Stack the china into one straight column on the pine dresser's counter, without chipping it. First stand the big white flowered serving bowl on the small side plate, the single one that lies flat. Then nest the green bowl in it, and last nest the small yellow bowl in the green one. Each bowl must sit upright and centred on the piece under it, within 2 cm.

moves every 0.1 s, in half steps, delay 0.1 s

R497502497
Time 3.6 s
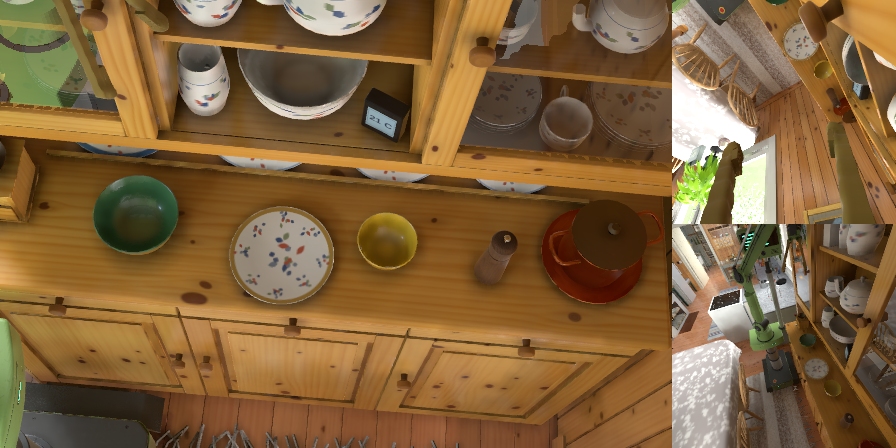C567 R453746403542586473547505588096e344762331

R501510498506504500500
R511526497513512498497
R525544495524522497500
R534560500536530499492
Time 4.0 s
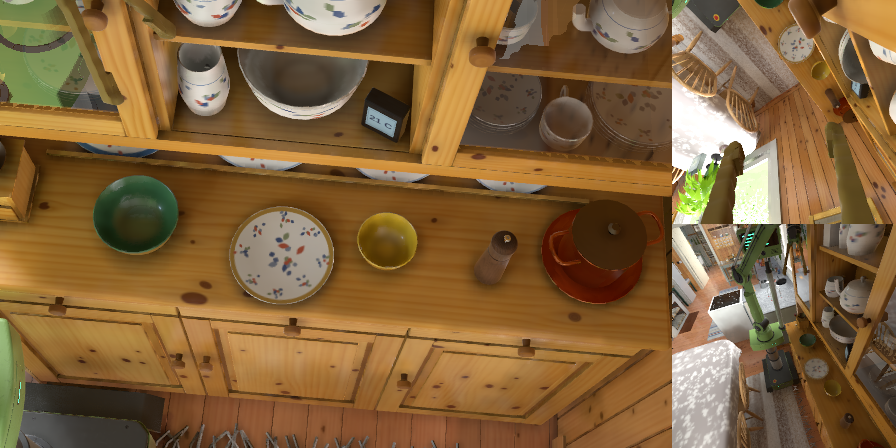C567 R456751403541589478555496584093e342762329

R537568501542538499500
R539568502545542497489
R539566504547544498500
R538560506548544500490
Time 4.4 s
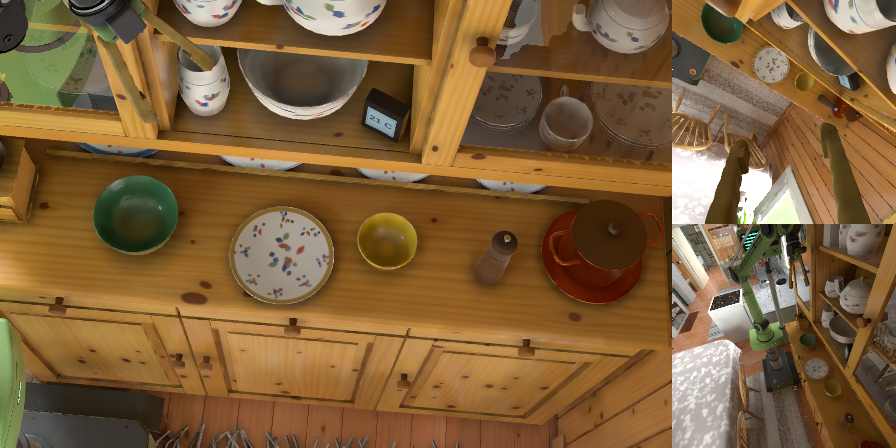C567 R465766405536593495577473558078e337762326

R537558508546546502500
R536556507545546504491
R536554507545546504500
R536552507545546504492
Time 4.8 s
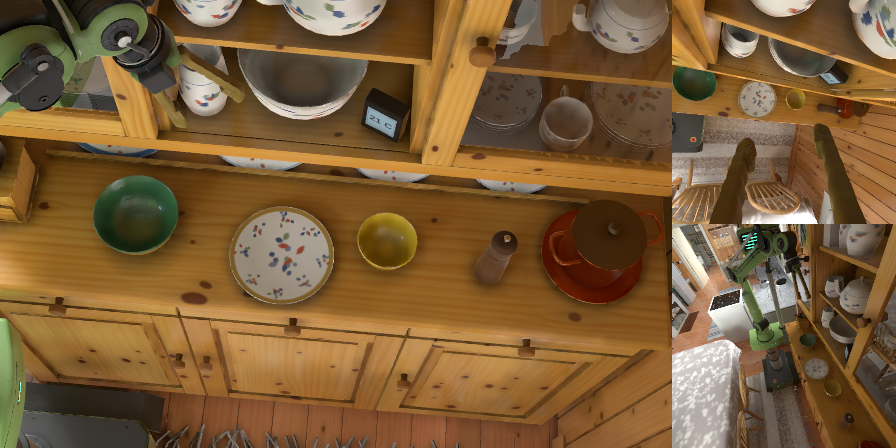C567 R474779407535593515591463518065e333762324

R535550509544546505500
R534550511544546507492
R536550511544548507500
R538550512544548507496
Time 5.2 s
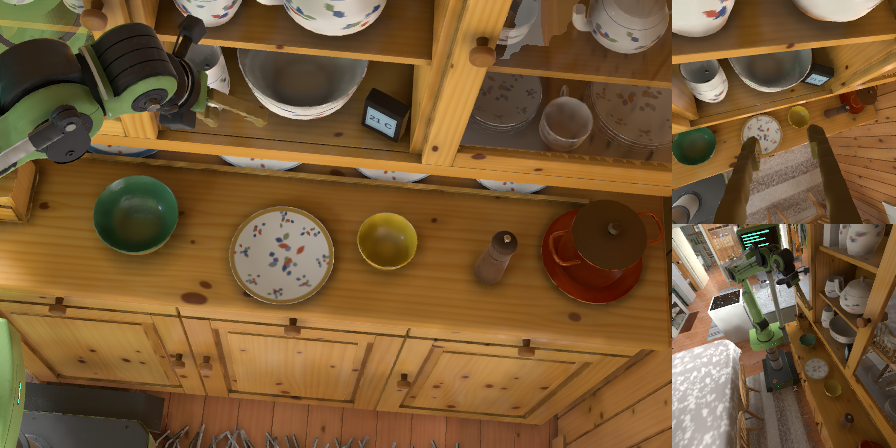C567 R483790410538587531592470474053e330763323

R536550511546546508500
R536552511545546510500
R539554514545546510500
R541558515545544510500
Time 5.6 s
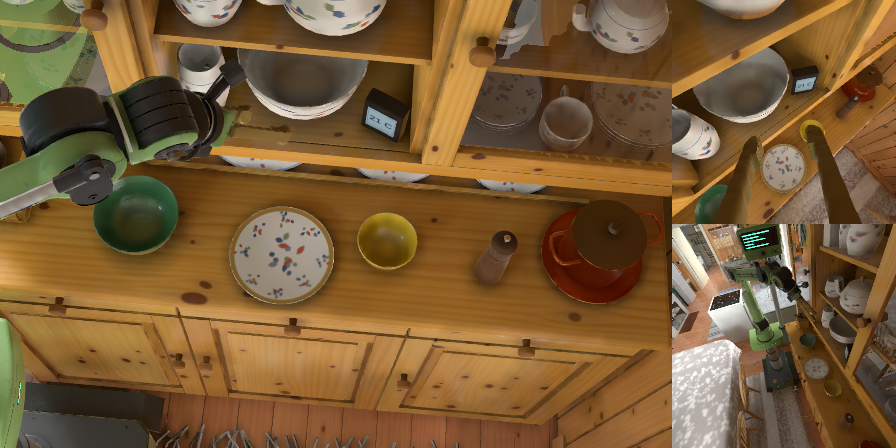C567 R492802414544578544577492437051e328763324

R539556514543542511500
R538554514539538510500
R534548513531530508500
R523536507524522505500
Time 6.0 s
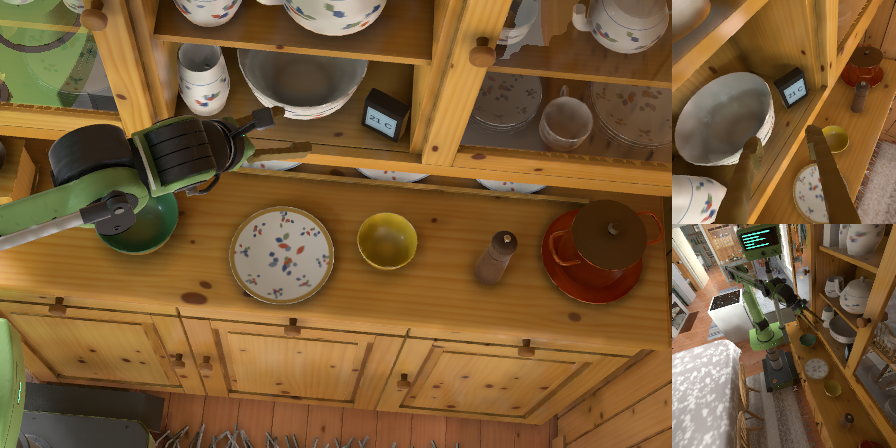C567 R500814418552568552557518420051e330762325

R511520504513512504500
R502506501
hold
R495500496500500500500
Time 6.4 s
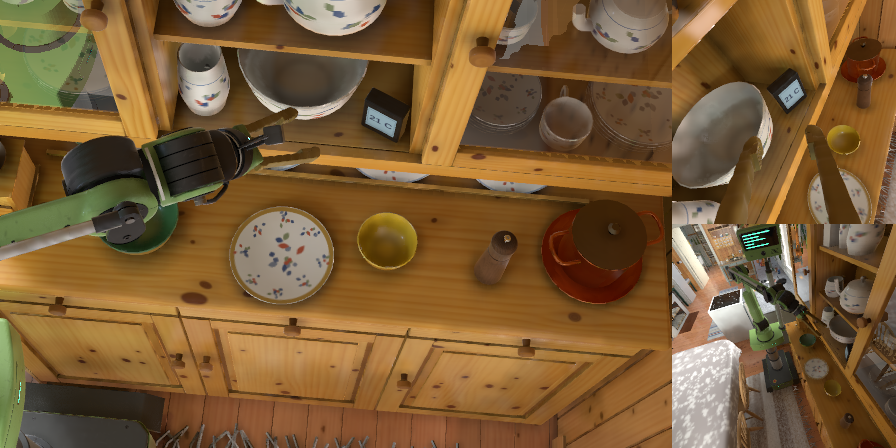C567 R502817419553566553552524418051e332762325

hold
R497498497
hold
hold
R494496494
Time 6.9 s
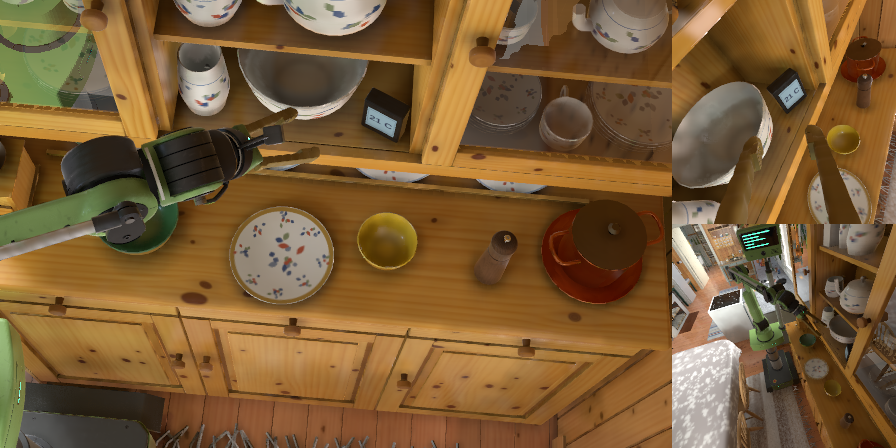C567 R502817419553566553552524418051e332762325

hold
hold
hold
R508500513
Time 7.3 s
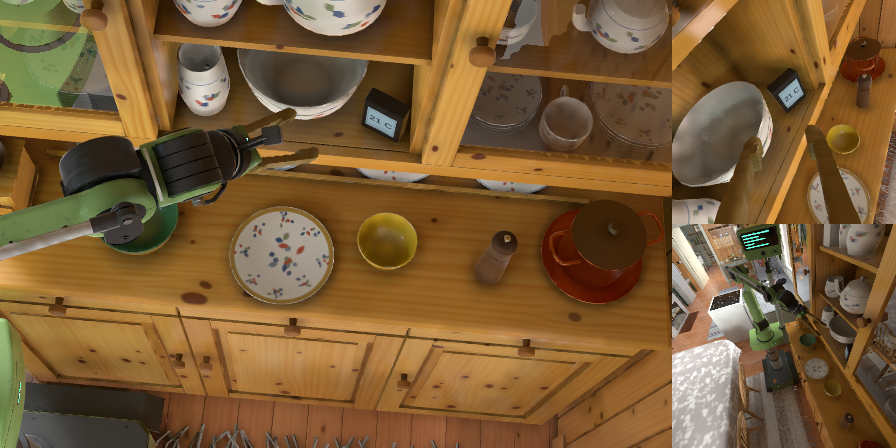C567 R502816419553566553552524418051e331762325

R521500534
R535502555
R539502563
R531500554
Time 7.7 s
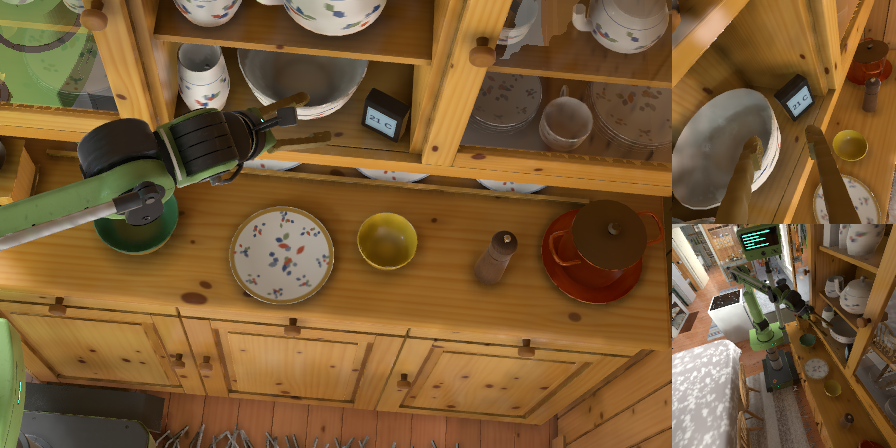C567 R508817429553567553551524418051e341762329

R522500538501500498500
R509498518
hold
hold
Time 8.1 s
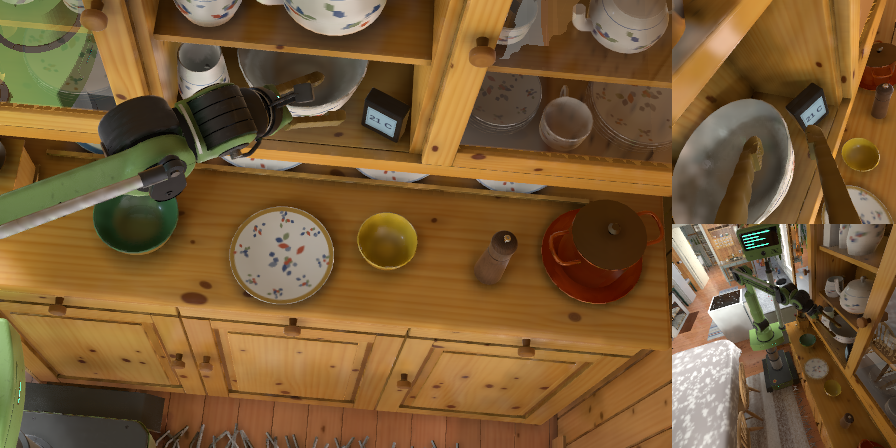C567 R512817435553566553552524418051e346762331

hold
R503516505
R508536513502500501492
R514550521
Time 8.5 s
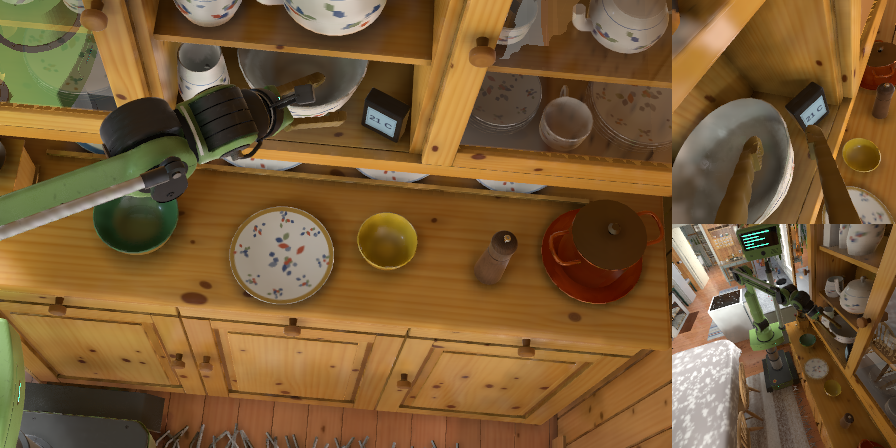C567 R513821437553566553552524418051e348762332

R514550523500500500488
R511542520
R508530513
R503516505
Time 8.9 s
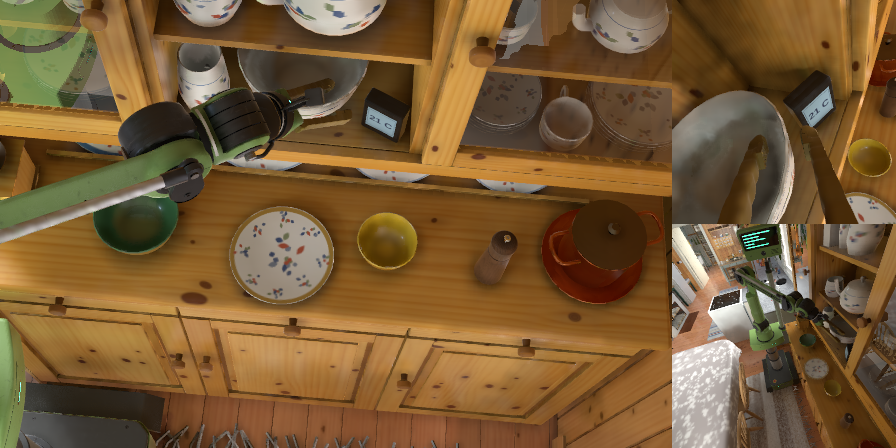C567 R516830441553566553551524418039e353762335

hold
hold
R497498497500500500462
hold
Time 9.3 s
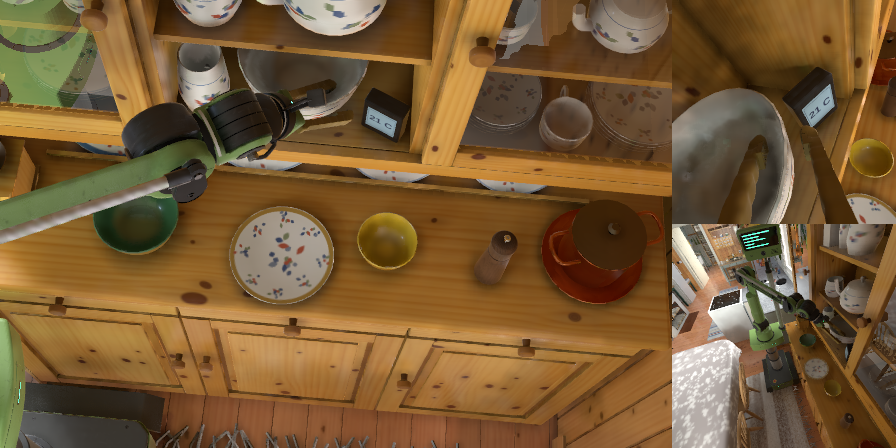C567 R516831442553566553551524418039e354762336

hold
hold
hold
hold
